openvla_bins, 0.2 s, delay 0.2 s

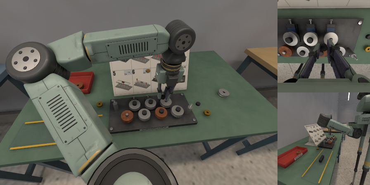R 106 10 498, -1 66 75, 99 -8 8, 19. Base. Head -7 49. Camera 496, 0 -66 -75

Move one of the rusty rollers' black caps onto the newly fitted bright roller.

130 132 133 128 128 128 20 128 128 128 128 128
